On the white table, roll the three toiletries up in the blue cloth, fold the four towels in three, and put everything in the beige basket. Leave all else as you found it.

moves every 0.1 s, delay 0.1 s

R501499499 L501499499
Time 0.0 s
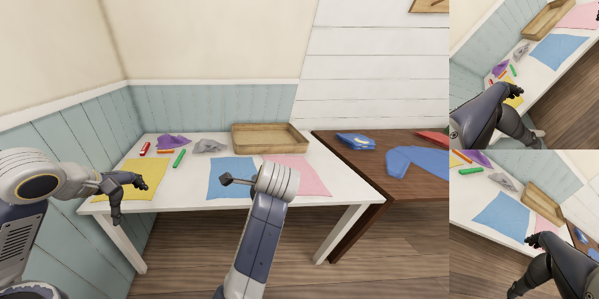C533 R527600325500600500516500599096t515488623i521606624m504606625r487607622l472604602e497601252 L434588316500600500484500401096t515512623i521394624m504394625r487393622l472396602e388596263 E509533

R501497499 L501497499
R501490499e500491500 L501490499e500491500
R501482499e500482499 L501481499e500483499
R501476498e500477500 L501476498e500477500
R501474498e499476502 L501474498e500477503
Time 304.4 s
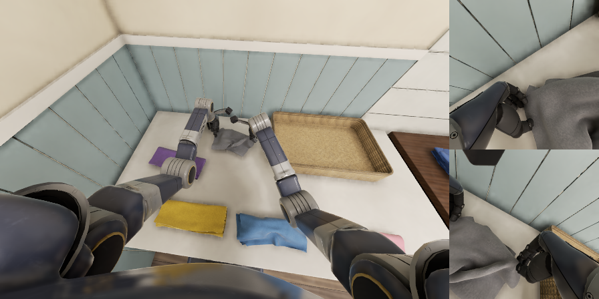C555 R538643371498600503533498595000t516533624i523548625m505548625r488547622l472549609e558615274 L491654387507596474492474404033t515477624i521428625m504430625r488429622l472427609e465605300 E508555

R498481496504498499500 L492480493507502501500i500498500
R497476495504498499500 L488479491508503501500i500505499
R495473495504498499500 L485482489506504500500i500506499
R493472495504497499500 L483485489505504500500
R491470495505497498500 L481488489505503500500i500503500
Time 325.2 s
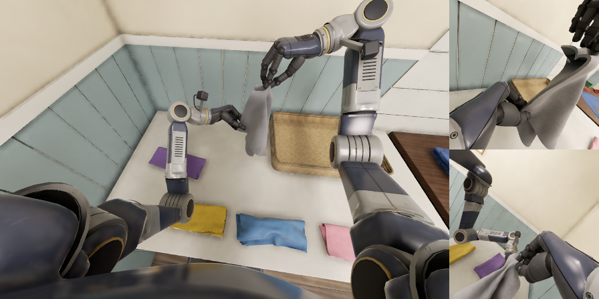C555 R532554344451587494413450494000t516534624i523548625m504547624r488547622l472549609e584574298 L520598347581547465461500408000t515462626i521447626m504448626r488453622l472451610e464621277 E508555

hold
hold
hold
hold
hold
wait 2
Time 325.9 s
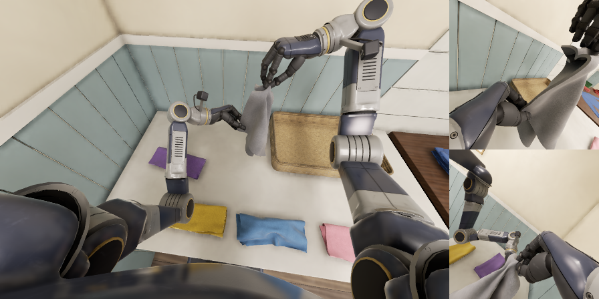C555 R532554344451587494413450494000t516534624i523548625m504547624r488547622l472549609e584574298 L520598347581547465461500408000t515462626i521447626m504448626r488453622l472451610e464621277 E508555

hold
L499500499501500499500
hold
hold
hold
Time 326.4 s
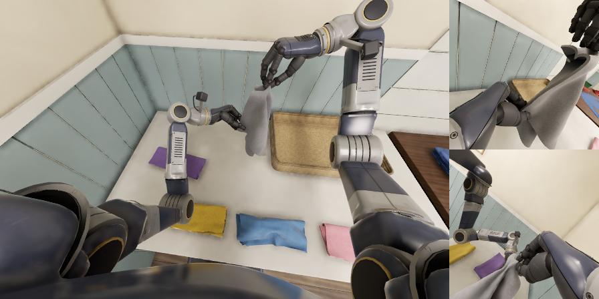C555 R532554344451587494413450494000t516534624i523548625m504547624r488547622l472549609e584574298 L520599347581547465461501408000t515462626i521447626m504448626r488453622l472451610e463621277 E508555

hold
L499499499
R500498499500503500500 L497498500501499502500
R501497500500507500500e509502495 L495496501503498504500
R502497501500510500500e515502492 L493494502504497505500
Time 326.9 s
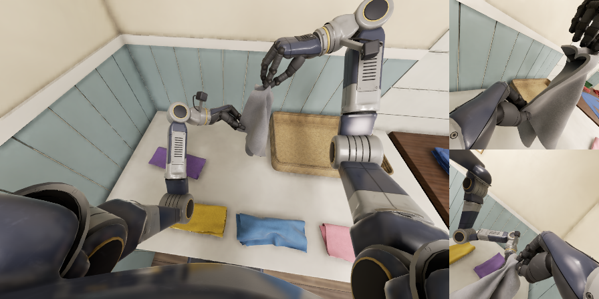C555 R532554345451587494413450495000t516534624i523548625m504547624r488547622l472549609e584575297 L520598347581548466461501408000t515462626i521447626m504448626r488453622l472451610e463621277 E508555

R502497502500512500500 L492494504504496506500
R502498502500513500500 L491494505504495506500
R502498502500513501500 L491493505505495506500
R502498502500513501500 L491493504505496506500
R502499502500513500500 L492493504505496507500
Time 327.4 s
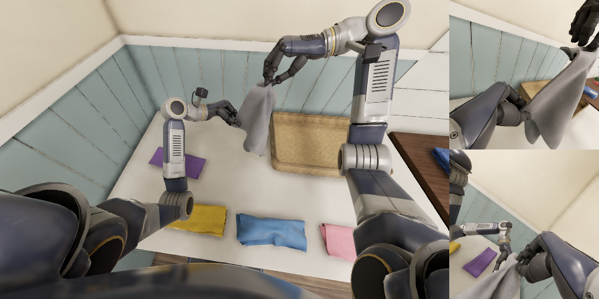C555 R534553347450587506415450515000t516534624i523548625m504547624r488547622l472549609e590578293 L515596350578559477468505405000t515462626i521447626m504448626r488453622l472451610e463620279 E508555

R502499502500513500500 L492492504505496507500
R502499503500513500500e508505493 L492492504504496506500
R502499503500513500500 L492492504504495506500
R502499503500513500500e500508496 L492492504505495506500
R502500502500513500500t501514496 L492492504506496506500
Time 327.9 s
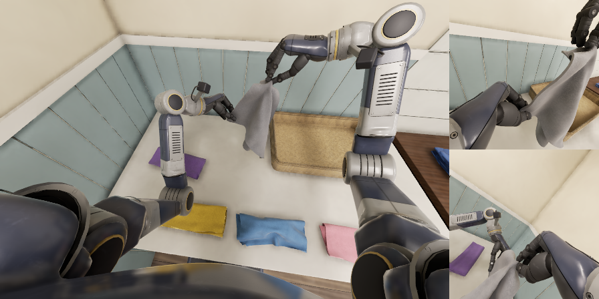C555 R535552349453587518421450537000t516534624i523548625m504546624r488547622l472549609e593582289 L511592354571570489476509403000t515462626i521447626m504448626r488453622l472451610e463618283 E508555

R502500502500513500500 L492492505506496507500
R503501503500513500500 L492491505505496507500
R504502503500513500500 L493490504505496506500
R504503503500513500500i497491496 L493490505506497506500
R503503503501513500500 L492491505506497506500
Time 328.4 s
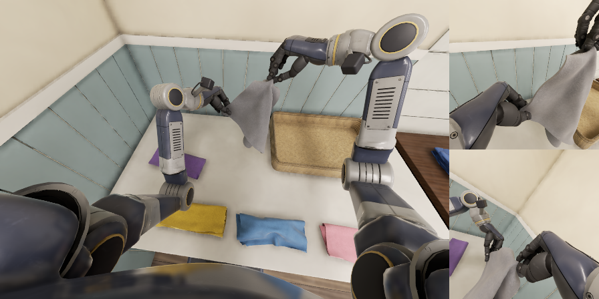C555 R538553352460587530435450557000t515534624i523548625m504545624r488547622l472549609e594587286 L506588358561579503482518403000t515461626i521447626m504448627r488453622l472451610e463616287 E508555

R503503503500513500500t501514496 L492490505506496506500
R503504503500513500500 L493489505506496507500
R503505503500513500500 L493490505506496507500
R503504503500513500500 L494490504506496506500
R503504504500513500500 L495490504506496506500
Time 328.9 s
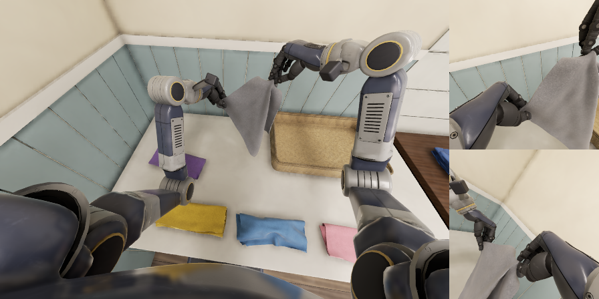C555 R540556355467586538450450570000t514536624i521550625m504546624r488547622l472549609e594590284 L502583361551585515486526404000t515461626i521447626m504448627r488453622l472451610e463614290 E508555

R502505504500513500500 L496490505506497506500
R502505503500513500500 L496489505506498506500
R502505503500513500500 L495489505506499507500
R501506504500513500500 L496490505506499507500
R501507504500513500500 L497490505506499507500
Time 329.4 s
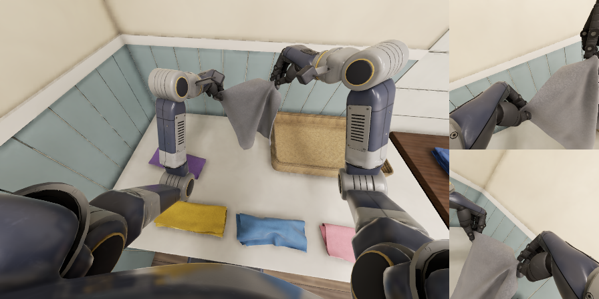C555 R542559358477586545469450581000t514536624i521550625m504546624r488547622l472549609e593592283 L499578365539588528487535407000t515461626i521447626m504448627r488453622l472451610e463611293 E508555

R502507504500513500500 L497489504506499507500
R502508504500513500500 L496489505506499506500
R501508504500513500500 L497489505506499506500
R500508504500513500500 L497489504506499507500e503496504
R501508504500512500500 L498489504506499506500
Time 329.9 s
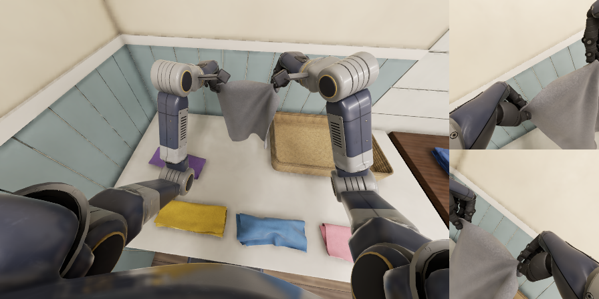C555 R544563361489586549491450586000t514536624i521550625m504545624r488547622l472549609e590594284 L497572369527588538483544412000t515461626i520447626m504448627r488453622l472451610e463608297 E508555

R501507504500510500500 L499491503505499505500
R501505503500508500500 L499493502504499504500
R500504501500506500500e499500501 L499494502503500503500
hold
hold
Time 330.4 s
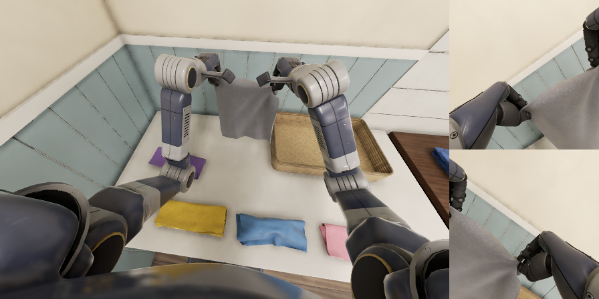C555 R545568364497587550507450586000t514536624i521550625m504545624r488547622l472549609e587595285 L496567372518587546480550415000t515461626i520447626m504448627r488453622l472451610e464606299 E508555

hold
hold
hold
hold
hold
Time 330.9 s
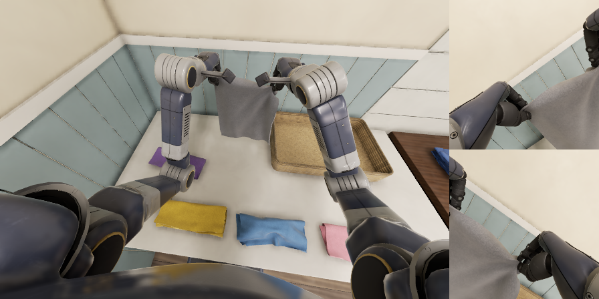C555 R545567364497587550507450586000t514536624i521550625m504545624r488547622l472549609e587595285 L496568372518587546480550415000t515461626i520447626m504448627r488453622l472451610e464606299 E508555

hold
hold
hold
hold
hold
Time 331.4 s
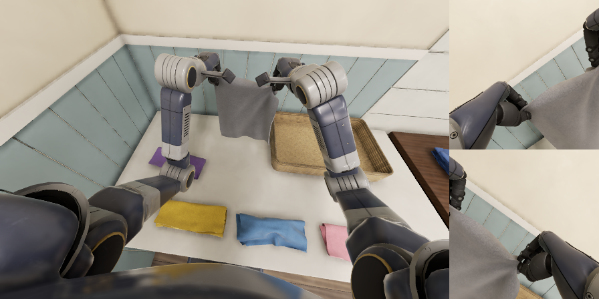C555 R545567364497586550507450586000t514536624i521550625m504545624r488547622l472549609e587595285 L496568372518587546480550415000t515461626i520447626m504448627r488453622l472451610e464606299 E508555

hold
hold
hold
hold
hold
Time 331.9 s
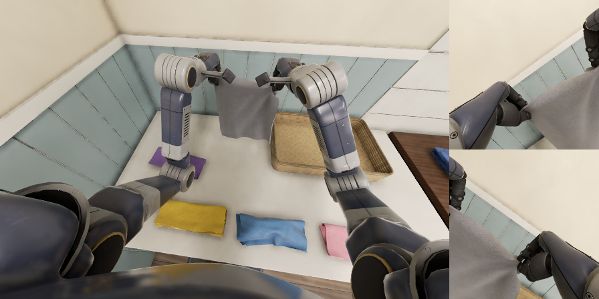C555 R545567364497587550507450586000t514536624i521550625m504545624r488547622l472549609e587595285 L496568372518587546480549415000t515461626i520447626m504448627r488453622l472451610e464606299 E508555

hold
hold
hold
hold
hold
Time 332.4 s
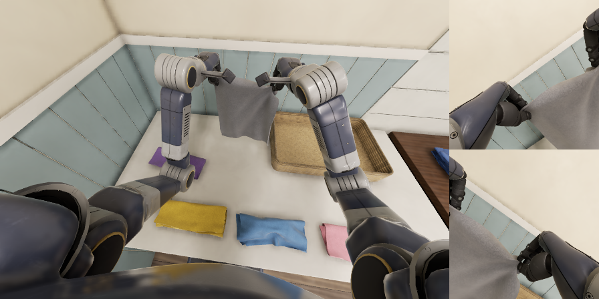C555 R545567364497587550507450586000t514536624i521550625m504545624r488547622l472549609e587595285 L496568372518587546480550415000t515461626i520447626m504448627r488453622l472451610e464606299 E508555

hold
hold
hold
hold
hold
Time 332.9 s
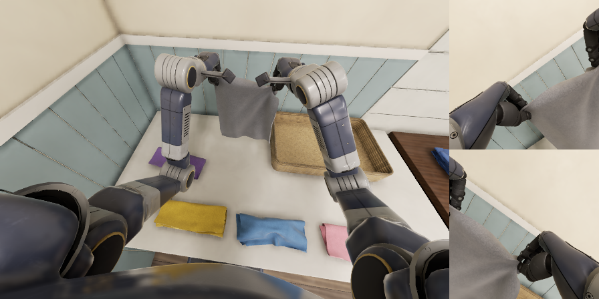C555 R545567364497587550507450586000t514536624i521550625m504545624r488547622l472549609e587595285 L496568372518587546480550415000t515461626i520447626m504448627r488453622l472451610e464606299 E508555

hold
hold
hold
hold
hold
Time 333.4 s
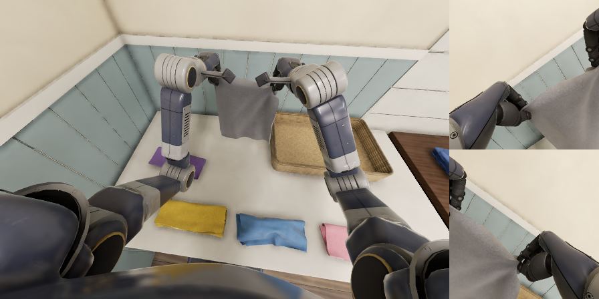C555 R545567364497587550507450586000t514536624i521550625m504545624r488547622l472549609e587595285 L496568372518587546480550415000t515461626i520447626m504448627r488453622l472451610e464606299 E508555

hold
hold
hold
hold
R503500514501499500500 L502499514502499500500
R506501530502497500500 L504499529
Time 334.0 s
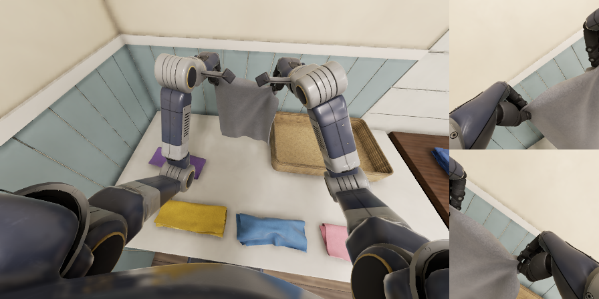C555 R545567364497587550507450586000t514536624i521550625m504545624r488547622l472549609e587595285 L496568372518587546480550415000t515461626i520447626m504448627r488453622l472451610e464606299 E508555

R508503540503495500500m500499500 L506501538503499500500
R510505543504494500500 L506501542504499500500
R509507538504493500500 L505500537504499500500
R507509530504493500500e504498500 L503499528505499499500
R505510521505494500500e505501497 L501501519505499499500
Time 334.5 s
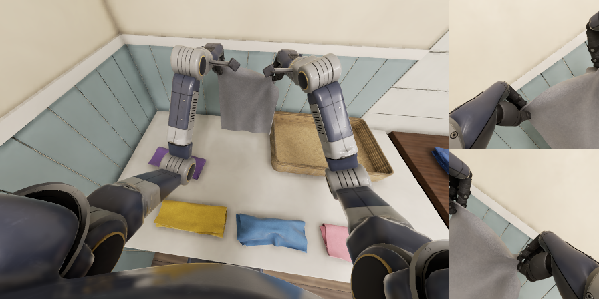C555 R549570384493584553499446584000t514536624i521550625m504545624r488547622l472549609e587593286 L499568392517584551481553418000t515461626i520447626m504448627r488453622l472451610e465601303 E508555

R503513513505494500500 L500503511504499499500
R501520505502495500500 L499511503502499500500
R500526498499497499500 L498520496
R498528492498498499500 L496525489499500500500
R496527487497499500500 L494528483496500501500
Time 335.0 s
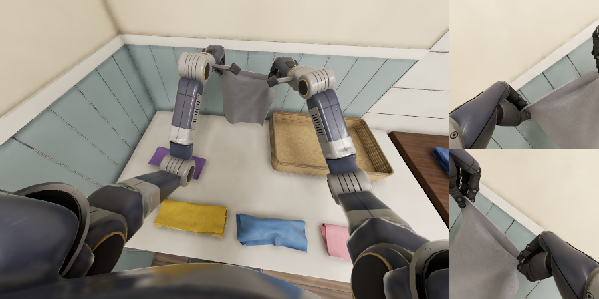C555 R551581390488582555490443582000t514536624i521550625m504545624r488547622l472549609e588598281 L500575397517582555482557420000t515461626i521447626m504448627r488453622l472451610e463606299 E508555

R494521480495499499500 L493523476495500501500
R493515474494500499500 L493517471494500501500
R493513471494500499500 L492515468494500501500
R492514470494500499500 L492515468494500501500
R493515471494501499500e500510487 L493516470494500502500
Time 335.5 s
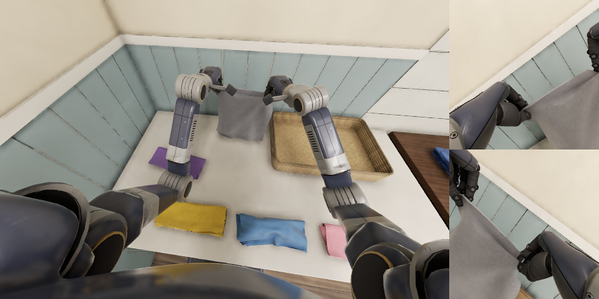C555 R548591380488587548488451586000t514536624i521550625m504545624r488547622l472549609e587605275 L496586384515587548482550415000t515461626i521447626m504448627r488453622l472451610e462613291 E508555

R493517472495501499500 L493518471495500502500
R493518473495501499500 L494519471495500501500
R493519474495501499500 L494520472495500501500
R493520474495501500500 L494520473495500501500
R494520474494501500500 L493521473495500501500
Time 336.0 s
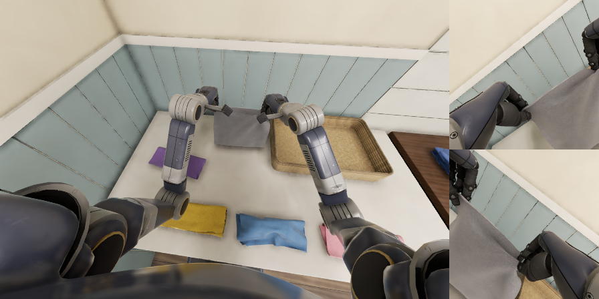C555 R544602364490591540490459591000t514536624i521550625m504545624r488547622l472549609e585612267 L493596368513591539481541411000t515461626i520447626m504448627r488453622l472451610e459620280 E508555

R494520475495501499500 L494521474495500501500
R494521476495501499500 L495522474494500501500
R495522476494501499500 L495523474494500501500
R496522477494501499500 L495523476494500501500
R495523477494502499500 L495523476494500501500
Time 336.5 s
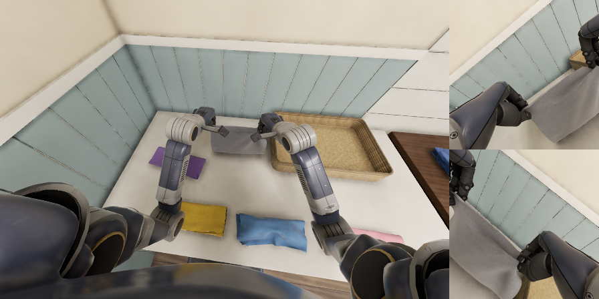C555 R541614351492595531492469595000t514536624i521550625m504545624r488547622l472549609e579620255 L489609353511595530480532407000t515461626i520447626m504448626r488453622l472451610e455626266 E508555

R495523477494502500500e489509479 L495524476495500501500
R495523478494501500500 L495525477495500501500
R496522478495501499500 L495524477494500501500
R496522477495502499500 L496524476494500501500
R495522477494502499500 L496524476495500501500
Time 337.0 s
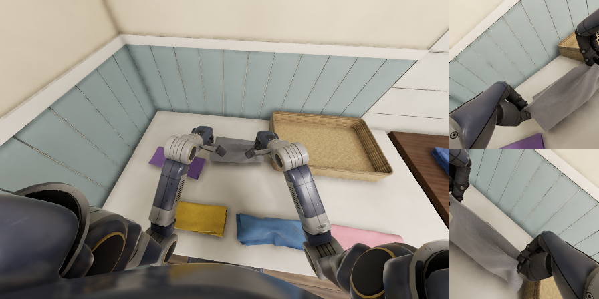C555 R538628337494598520495480598000t514536624i521550625m504545624r488547622l472549609e568626239 L487624339509598519480520404000t515462626i520447626m504448626r488453622l472451610e450628247 E508555

R495522477494501499500 L495525476495501502500
R496522477495501500500 L496525476495501501500
R496521477495502500500 L496525475495500501500
R496519476496502499500 L496524474496500501500
R495517475496502499500 L496521474496500501500
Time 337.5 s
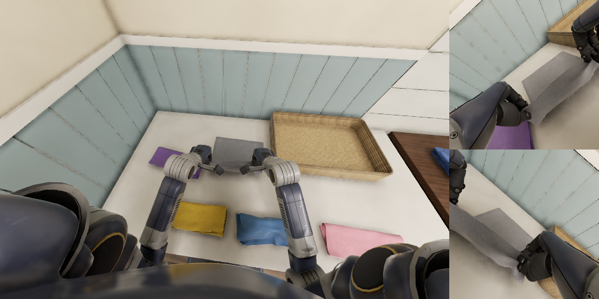C555 R536640325494599511498489599000t514536624i521550625m504545624r488547622l472549609e555628227 L484637327507599510479511403000t515462626i520447626m504448626r488453622l472451610e447626234 E508555

R495515474496502500500 L496518473496500501500
R496512474497502500500 L496515473497500500500
R496509476498502500500e471485471 L496512475498500500500
R497506481498501500500 L497509480498500501500
R499504486 L498506485
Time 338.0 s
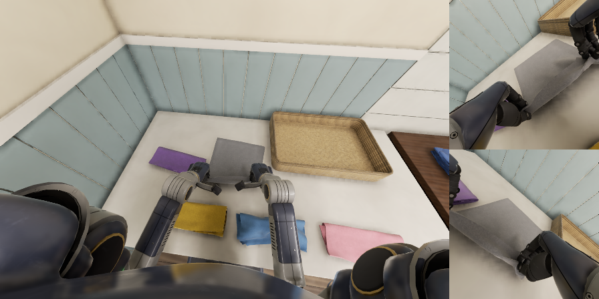C555 R533648312495600505501495600000t514536624i521550625m504545624r488547622l472549609e536622209 L482647312506600504479505402000t515462626i520447626m504448626r488453622l472451610e442621217 E508555

R500502492499501500500 L499503492
hold
hold
hold
hold
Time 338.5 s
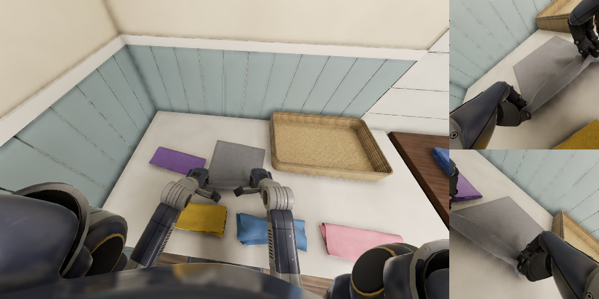C555 R533649308495600503502497600000t514536624i521550625m504545624r488547622l472549609e533619205 L481649309505600503479504402000t515462626i520447626m504448626r488453622l472451610e440618213 E508555

hold
R501500500
hold
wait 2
R500497499500501500500 L501496502498501500500
R500494500499502500500 L503492505495502500500
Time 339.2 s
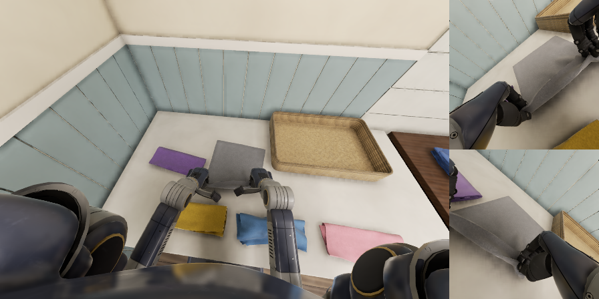C555 R533649308495600503503497600000t514536624i521550625m504545624r488547622l472549609e533619206 L481649309505600502479503402000t515462626i520447626m504448626r488453622l472451610e441619215 E508555

R501492500499504501500 L504489509493503500500
R501492500498504502500 L504488512492503500500
R500493501497503501500 L505489513492502501500
R501495502497502500500 L505491514491501502500
R501496504497500501500 L505492515491501502500
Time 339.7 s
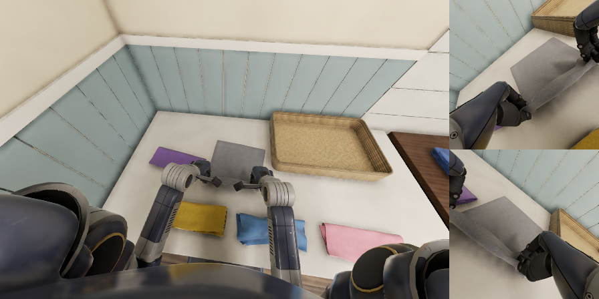C555 R533645308493600500509501600000t514536624i521550625m504545624r488547622l472549609e536622211 L484643314504599488475490404000t515462626i520447626m504448626r488453622l472451610e447627236 E508555

R501496505496500501500 L506493516491500502500
R502497505496500500500 L506495516491500502500
R502499505496500500500 L505498515490500502500
R501501506497500501500 L504502515490500503500
R502503506497500501500 L505505516490500503500
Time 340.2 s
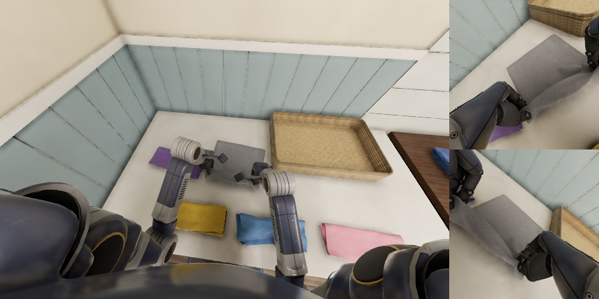C555 R534644311493600493509507599000t514536624i521550625m504545624r488547622l472549609e545626220 L486641322500596472475473407000t515462626i520448626m504448626r488453622l472451610e452628254 E508555

R502504506497500500500 L505506515490500503500
R502505506497500500500 L504507514490500503500
R502506505497500501500 L504508513490500502500
R502505504497500501500e528499518 L504509512491500502500
R501506504497500500500e528498518 L503510510491500503500
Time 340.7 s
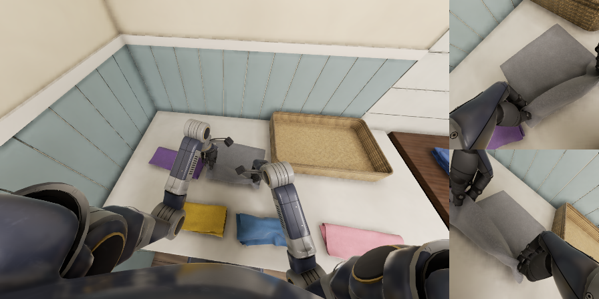C555 R535647314492599487509513599000t514536624i521550625m504545624r488547622l472549609e558628229 L488645330495588453477453415000t515462626i520448626m504449626r488453622l472451610e457624270 E508555

R502506505497500500500e521497515 L503510510490500503500
R501506504497499500500e514497512 L503510509491500502500
R501506503498500500500e510498510 L502510507492500502500
R501504502499500500500e507499507 L501508505494500501500
R500503501499500501500e505499505 L500505503496500501500
